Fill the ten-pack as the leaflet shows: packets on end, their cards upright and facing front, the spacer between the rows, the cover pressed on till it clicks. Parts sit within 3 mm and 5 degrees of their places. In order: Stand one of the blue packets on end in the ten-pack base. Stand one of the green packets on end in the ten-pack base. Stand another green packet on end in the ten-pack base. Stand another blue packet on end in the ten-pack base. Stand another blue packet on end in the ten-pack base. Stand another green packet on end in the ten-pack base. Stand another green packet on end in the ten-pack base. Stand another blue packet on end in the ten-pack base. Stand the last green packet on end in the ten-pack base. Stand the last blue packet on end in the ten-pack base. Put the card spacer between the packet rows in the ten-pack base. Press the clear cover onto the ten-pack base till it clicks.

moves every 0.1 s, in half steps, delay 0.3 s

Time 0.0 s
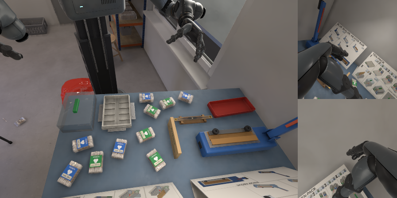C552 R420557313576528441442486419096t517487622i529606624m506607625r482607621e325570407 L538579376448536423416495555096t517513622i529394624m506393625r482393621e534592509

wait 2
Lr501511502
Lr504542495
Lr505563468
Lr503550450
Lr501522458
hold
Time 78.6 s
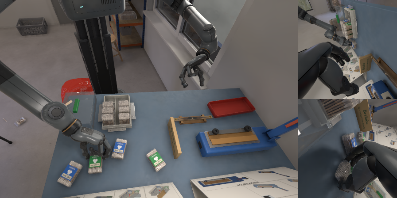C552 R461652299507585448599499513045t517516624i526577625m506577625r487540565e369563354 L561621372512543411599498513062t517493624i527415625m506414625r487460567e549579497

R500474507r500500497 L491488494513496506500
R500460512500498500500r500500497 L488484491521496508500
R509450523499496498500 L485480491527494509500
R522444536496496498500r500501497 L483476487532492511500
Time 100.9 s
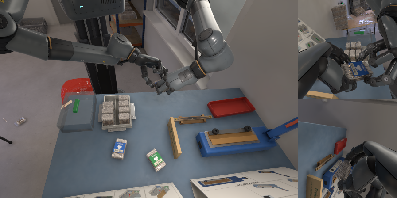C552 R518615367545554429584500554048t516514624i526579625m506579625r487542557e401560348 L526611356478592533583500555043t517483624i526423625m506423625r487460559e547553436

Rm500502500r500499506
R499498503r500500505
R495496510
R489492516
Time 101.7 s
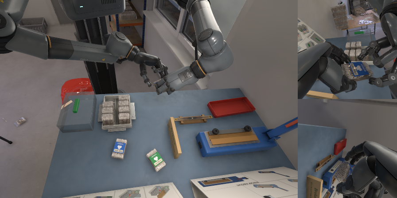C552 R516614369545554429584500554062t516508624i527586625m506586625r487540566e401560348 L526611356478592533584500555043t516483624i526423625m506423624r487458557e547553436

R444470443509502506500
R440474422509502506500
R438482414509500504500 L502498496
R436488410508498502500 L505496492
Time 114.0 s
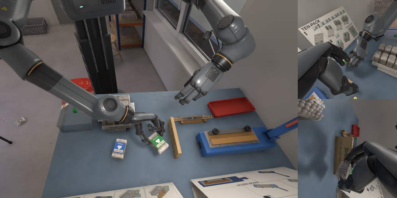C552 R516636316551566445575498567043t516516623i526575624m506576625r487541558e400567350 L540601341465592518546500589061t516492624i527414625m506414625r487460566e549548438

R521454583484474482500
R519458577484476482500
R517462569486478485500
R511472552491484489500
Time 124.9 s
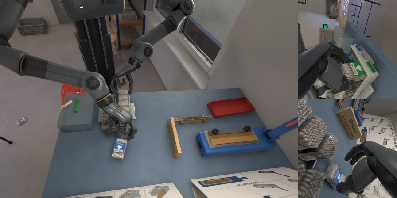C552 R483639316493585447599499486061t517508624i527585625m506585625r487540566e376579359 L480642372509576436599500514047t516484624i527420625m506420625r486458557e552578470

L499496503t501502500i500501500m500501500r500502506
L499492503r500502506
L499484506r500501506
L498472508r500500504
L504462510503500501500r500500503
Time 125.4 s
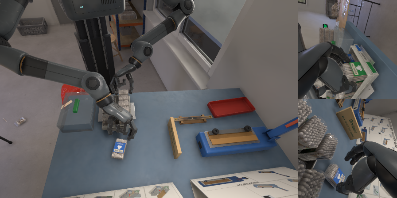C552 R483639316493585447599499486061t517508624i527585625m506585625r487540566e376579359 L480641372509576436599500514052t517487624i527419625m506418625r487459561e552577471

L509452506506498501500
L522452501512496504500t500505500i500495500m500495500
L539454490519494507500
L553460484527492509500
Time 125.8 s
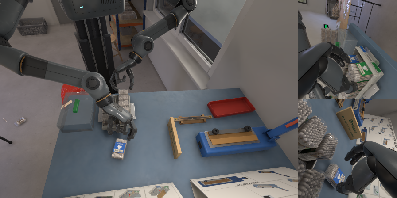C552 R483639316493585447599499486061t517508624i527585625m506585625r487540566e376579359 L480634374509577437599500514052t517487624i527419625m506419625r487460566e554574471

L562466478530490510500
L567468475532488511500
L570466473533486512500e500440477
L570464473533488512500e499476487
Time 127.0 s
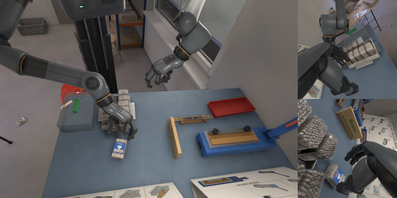C552 R483639316493585447599499486061t517508624i527585625m506585625r487540566e376579359 L521611362494600498591506541061t517492624i527414625m506414625r487460566e558542456

L565474476531488509500
L554480481526490508500
L540484485518492506500
L524490493511496503500
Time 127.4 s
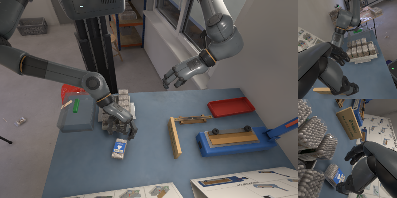C552 R483640316493585447599500486061t517508624i527585625m506585625r487540566e376579359 L536605358484596522587503550061t517492624i527414625m506414625r487460566e552542442

hold
L504500502
hold
hold
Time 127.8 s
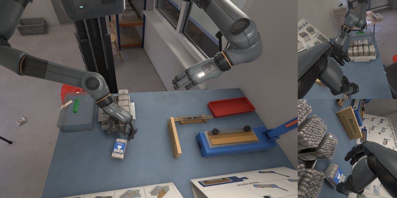C552 R483639316493585447599499486061t517508624i527585625m506585625r487540566e376579359 L543601355478592533584501554061t517492624i527414625m506414625r487460566e543544430

R501510497
R500520493
R501530490502498499500
R500538488
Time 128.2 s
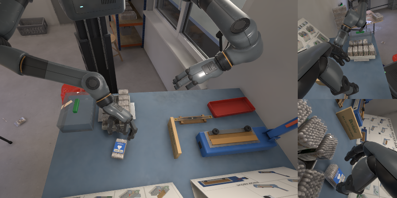C552 R483640316493585447599499486061t517508624i527585625m506585625r487540566e376580359 L543601356479592533584500554061t517492624i527414625m506414625r487460566e544544430

R499540491
R498536492
R500526496
R500516496
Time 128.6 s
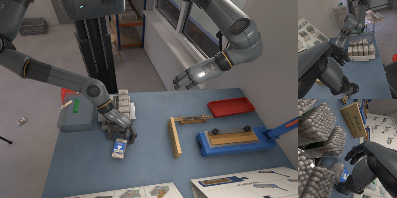C552 R483647314494585448599499487061t517508624i527585625m506585625r487540566e378582360 L543602356479592533584500554061t517492624i527414625m506414625r487460566e544544430

R499508498
hold
hold
Rt500503500i500497500m500497500
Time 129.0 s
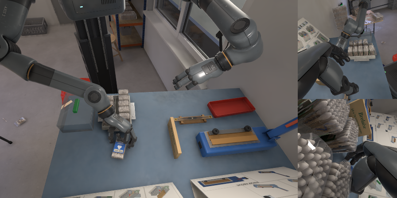C552 R483652313494585448599499487061t517508624i527585625m506585625r487540566e379585361 L543602356479592533584500554061t517492624i527414625m506414625r487460566e544544430

Rt500505500i500495500m500495500
Rt500505500i500495500m500495500
Rt500505500i500495500m500494500
Rt500504500i500495500m500494500
Rt500504500i500495500m500494500
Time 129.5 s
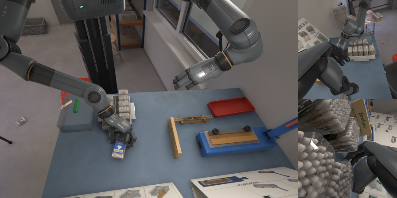C552 R483652313494585448599499487054t517512624i527581625m506582625r487540566e379585361 L543602356479592533584500554061t517492624i527414625m506414625r487460566e544544430

Rt500499500i500495500m500499499
Rt500503500i500499500m500498499
Rt500510499i500498500m500496499r500500498
Rt501517497i500495499m500493498r500500497
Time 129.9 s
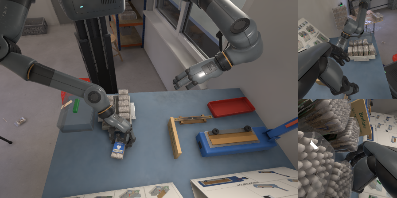C552 R483652313494585448599499487046t517514624i526576625m506576625r487540566e379585361 L543602356479592533584500554061t517492624i527414625m506414625r487460566e544544430

R500498500t501516498i500494499m500492498
R501490502t501516498i499491499m500490498r500500497
R501480506r500500497e495486491
R503464512r500500497
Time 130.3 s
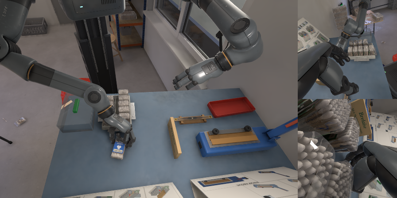C552 R483652313494585448599499487044t517516623i526576625m506576625r487540564e379585361 L543602356479592533584500554061t517492624i527414625m506414625r487460566e544544430

R506450517497498499500r500500497
R514440531494492499500
R524436546490486499500t501517497r500501497
R538434561487478498500
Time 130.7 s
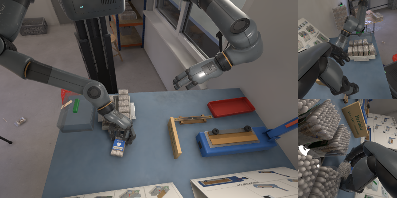C552 R483646314494585448599499487043t517515624i526575625m506575625r487540561e378582360 L543602355479592533584500554061t517492624i527414625m506414625r487460566e544544430

R545440569485474498500 L500500500
R550444577481472495500r500501499
R552450581481470495500e519496493
R551456584479468496500
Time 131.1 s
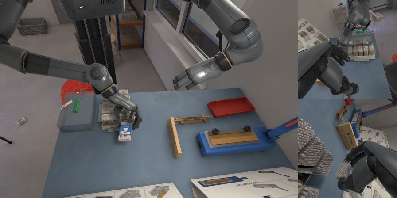C552 R490632325503580441600497501043t517516624i526575625m506575625r487541557e377579358 L543601356479592533584500554061t517492624i527414625m506414625r487460566e544544430

R554460584479468496500 L498498501
R554468584481468495500 L495492503
R553474582481468495500 L489484505
R550480577482470497500 L473484502
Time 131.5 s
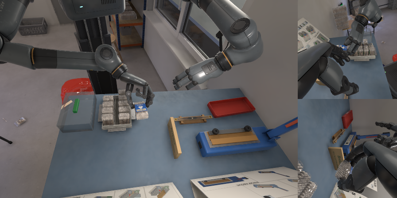C552 R502621343520570431597496524043t517516624i526575625m506575625r487542557e381578357 L543601355479592533584500554061t517492624i527414625m506414625r487460566e543544430

R542488568483474496500 L457490498
R531496551488480496500 L445502491
R519500531492486498500e518498498 L445512482e496498493
R509500515 L456514482
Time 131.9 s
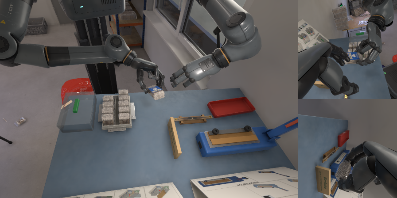C552 R514615360538558429589498546043t517516624i526575625m506575625r487542557e389581357 L539599356479592533584500554061t517492624i527414625m506414625r487460566e546542433

L471510487
L485508495
hold
hold
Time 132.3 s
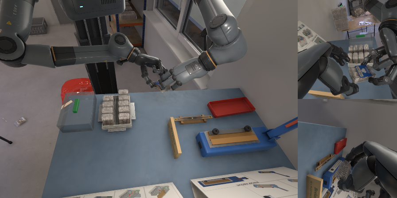C552 R518615367545554429584500554043t517516624i526575625m506575625r487542557e394581357 L528601352479592533584500554061t517492624i527414625m506414625r487460566e545542432

hold
L498512504
L497524507499500503500t500498500i500502500m500502500
L496532512t500496500
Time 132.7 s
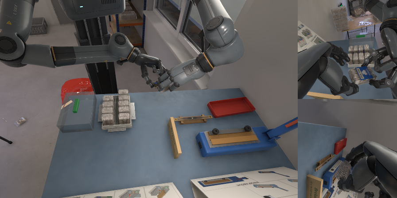C552 R518615367545554429584500554043t517516624i526575625m506575625r487542557e393581357 L528602352479592533584500554061t517492624i527414625m506414625r487460566e545542432

L494534513t500498500m500502500
L493530511t500496500i500502500m500502500
L495520508t500501500i500501500m500501500
L498510504
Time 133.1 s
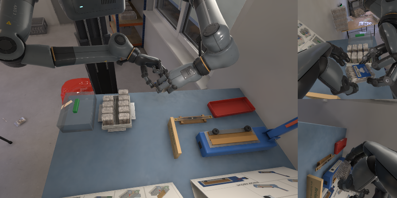C552 R518615367545554429584500554043t517516624i526575625m506575625r487542557e393581357 L527608354478592533584501554057t517489624i527416625m506416625r487460566e546546434

hold
hold
Lt500498500i500502500m500503500
Lt500496500i500505500m500505500
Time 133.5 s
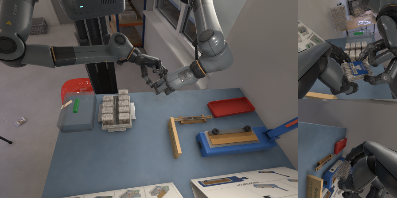C552 R518615367545554429584500554043t517516624i526575625m506575625r487542557e393581357 L526611355478592533584501554056t517490624i527417625m506417625r487460566e547547434

Lt500496500m500505500
Lt500496500i500505500m500505500
Rt503517497r500501500 Lt500496500i500500499m500499500
Lt500496500i500499500m500499500
Lt500496500
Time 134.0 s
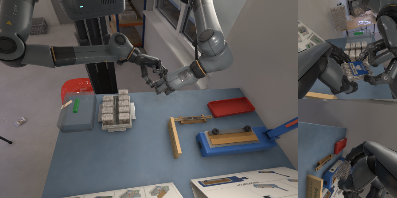C552 R518615367545554429584500554043t516516624i526575625m506575625r487542557e394581357 L526611355478592532584501554049t517487624i527421625m506421625r487460566e547547434

Lt500496500
Lt500500499
Lt500495499i500504500m500504499r500500499
Lt501489498i499507499m500507498r500500497
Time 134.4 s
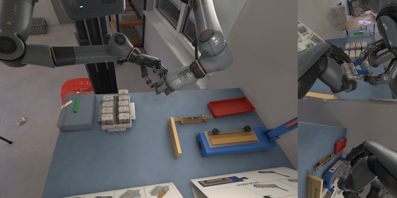C552 R518615367545554429584500554043t518516624i526575625m506575625r486543557e394581357 L526611355478592533584501554046t517483624i527419625m506420625r487460566e547547434

Lt501485498i499508499m500509498
Rt501513498i500494499m500493498 Lr500500497
Rt500504500i500498500m500498500 Lt501485497i499508499r500500497
Rt500499500i500501500m500501500 Lm500508498r500500497
Rt500499500i500501500m500501500 Lr500500497
Rt500499500i500502500m500502500 Lr500500497
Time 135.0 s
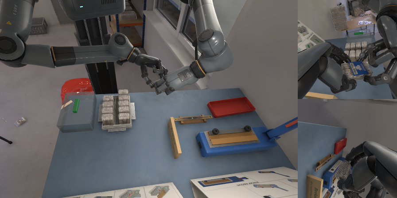C552 R518615367545554429584500554044t517516624i526576625m506575625r486543557e393581357 L526611355478592533584501554043t517481623i526421625m506421624r487460563e547547434

Rt500498500i500502500m500502500
Rt500495500i501506500m500506500r500499501
Rt500493500i501509500m500509500r500499505 Lr500499499
Rt500495500i501507500m500507500r500499505
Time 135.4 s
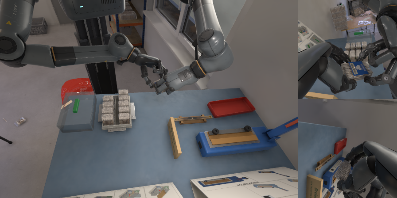C552 R518615367545554429584500554048t517513624i526578625m506578625r486543557e393581357 L526611355478592532584501554043t517481623i526421625m506421624r487460559e547547434

Rt500498500r500499505
Rr500499505 Lr500499499
R495496508r500499504
R489492516i500499500r500499503
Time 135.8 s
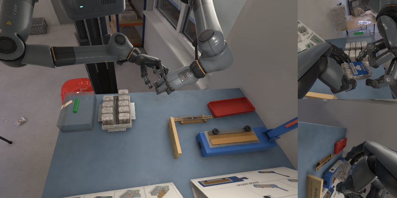C552 R518615367545554429584500554062t517508624i527586625m506586625r487542561e393581357 L526611355478592532584501554043t517481623i526421625m506421624r487459558e547547434

R477486524
R468478524501500502500
R459474502504502502500
R451470474505504504500
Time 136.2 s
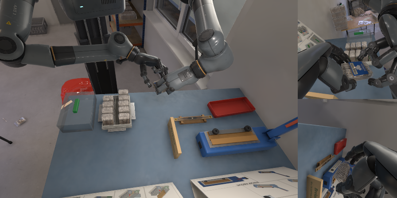C552 R517614368545554429584500554063t517507624i527586625m506586625r487541566e393581357 L526611355478592533584501554043t517481623i526421625m506421624r487458557e547547434

R444472443506502506500
R440476422509502506500 L499500498
R438482414508502505500 L501498494
R436488410504502502500 L505494492
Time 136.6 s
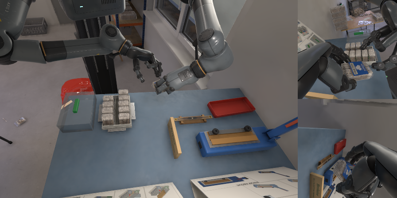C552 R507608367543557430585500553062t517507624i527586625m506586625r487540566e381574354 L526611356478592532584501554043t517481623i526421625m506421624r487458557e547547434

R436496410503500501500 L504492491497500499500
R436502410502498499500 L496492490494502499500
R437510412498498497500 L480494498488504496500
R438516414495500496500 L461496510480506491500e527478537
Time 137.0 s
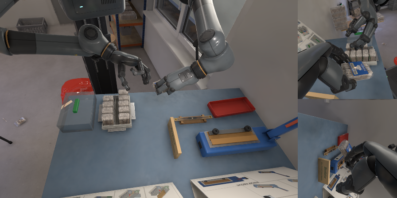C552 R494605350541561432585501552062t517507624i527586625m506586625r487540566e368563354 L526610354478592533584501554043t517481623i526421625m506421624r487458557e546547433

R442522421492500495500 L444502523474508488500
R449522433490498495500 L433504532469512488500
R462520450 L427508538468512489500
R476514468494500499500 L425508534468512489500e524484546
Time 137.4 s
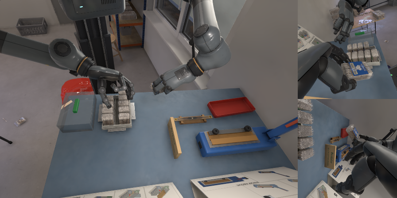C552 R480607331543560432585499553062t517507624i527586625m506586625r487540566e355554359 L522609354482595525586503551043t517481623i526421625m506421624r487458557e549545437

R491508485 L425508534468512489500e516478537
R498502497 L427508533468512489500
L426508536468512489500
L426510536467512488500
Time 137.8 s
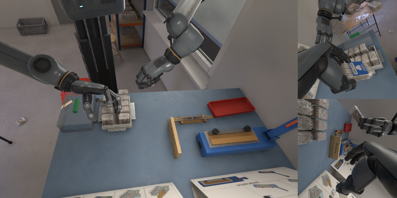C552 R472611319545555430584500554062t517507624i527586625m506586625r487540566e350557363 L507611360493600502591506542043t517481623i526421625m506421624r487458557e555541448

L427510533468512487500
Re500498500 L427510533469512488500e505522511
Re502498499 L427510533469512491500e506562517
L427510533466512490500
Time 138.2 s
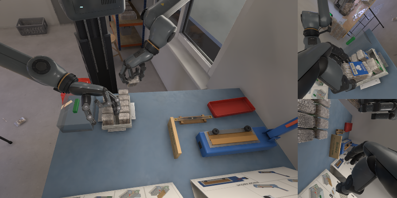C552 R471611319545554429584500554062t517507624i527586625m506586625r487540566e350557364 L491613366502597477594506532043t517481623i526421625m506421624r487458557e557537454

L430510531465512489500
L433510529467510488500
L444522523470508490500
L458534512477508493500
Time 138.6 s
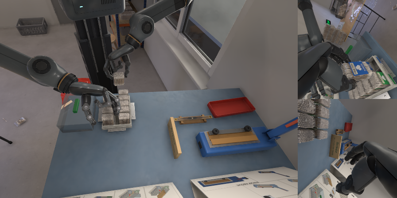C552 R471611319545554429584500554062t517507624i527586625m506586625r487540566e350557363 L474615373506589455597504522043t517481623i526421625m506421624r487458557e558548457

L478548502485504495500
L494556494493502497500
L502548492497502499500
L503532493
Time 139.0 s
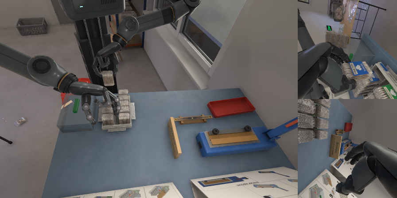C552 R471611319545554429584500554062t517507624i527586625m506586625r487540566e350557363 L461621378509576436599500515043t517481623i526421625m506421624r487458557e552572460

L503518498
hold
R500500500
hold
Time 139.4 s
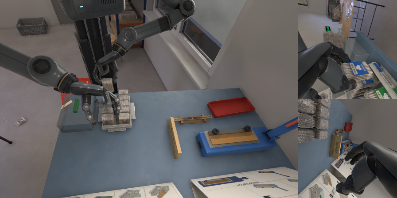C552 R472611319545554429584500554062t517507624i527586625m506586625r487540566e350557363 L462630376509575435599500514043t517481623i526421625m506421624r487458557e550576461

L501500497
L504502483
L506506468503500501500
L506508464504502502500
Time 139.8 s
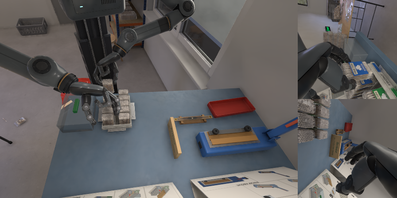C552 R471611319545554429584500554062t517507624i527586625m506586625r487540566e350557363 L462630376509575435599500514043t517481623i526421625m506421624r487458557e550576462

L504508469503502501500
L502512485
L501516497
L501516502
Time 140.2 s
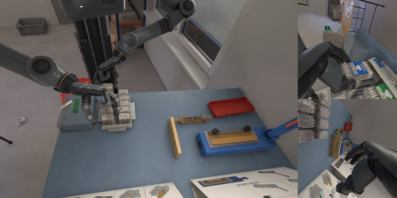C552 R471611319545554429584500554062t517507624i527586625m506586625r487540566e350557363 L463632370508576436599500513043t517481623i526421625m506421624r487458557e550575457

L499518503
L498520501
L497520502
L495518503
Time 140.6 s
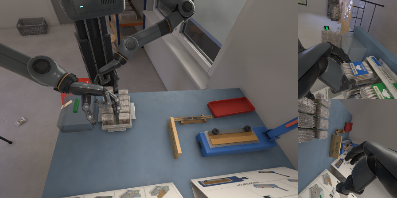C552 R471611319545554429584500554062t517507624i527586625m506586625r487540566e350557363 L463635369508576436599500513043t517481623i526421625m506421624r487458557e549576456

L499516503
L501514502
L500514500
hold
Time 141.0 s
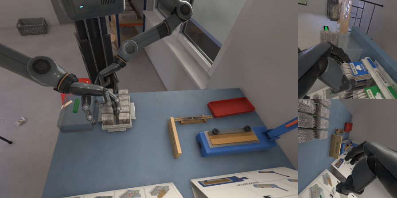C552 R471611319545554429584500554062t517507624i527586625m506586625r487540566e350557363 L462640369508576436599500513043t517481623i526421625m506421624r487458557e547579457

L502502499
hold
hold
Lt502488498i500506499m500506499r500499500
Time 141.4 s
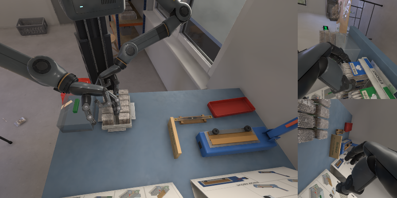C552 R471611319545554429584500554062t517507624i527586625m506586625r487540566e350557363 L462642369508576436599500513043t517481623i526421625m506421624r487458557e547581457

Lt501495500i500502500m500502500
Lt500501500i500499500m500499500r500501500
Lt500501500i500499500m500499500r500501500
Lt500502500i500498500m500498500
Lt500502500i500498500m500498500
Li500498500m500498500
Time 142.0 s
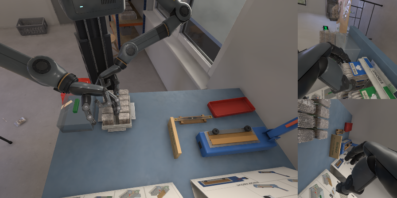C552 R471611319545554429584500554062t517507624i527586625m506586625r487540566e350557363 L463642369508576436599500513046t517483623i527420625m506420624r487458557e547580457

Li500499500m500499500
Rt500502500m500497500 Li500501500m500501500
R511494503504502500500t500508500i499494500m500492500 L499496503m500502500
R526486505511504503500t500512500i499490500m500488500 L499488506
